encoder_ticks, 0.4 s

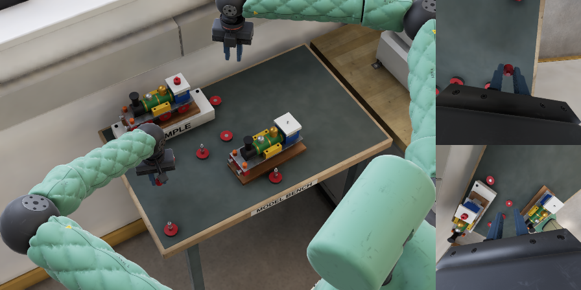R joints 97 55 -97 94 -86 88 92, 835 -387 301, 0 0 -100, -80 -59 0, 23. L joints 98 17 -124 92 97 -58 38, 784 -26 73, 0 0 -100, 54 84 0, 21. Torso joints 802. Base. Camera -73 438 1552, 45 -37 -81, -67 -74 -4
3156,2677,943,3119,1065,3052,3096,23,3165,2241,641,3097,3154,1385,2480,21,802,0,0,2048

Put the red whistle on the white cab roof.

3156,2676,943,3118,1065,3052,3097,23,3217,2200,687,3120,3206,1333,2450,13,802,0,0,2048
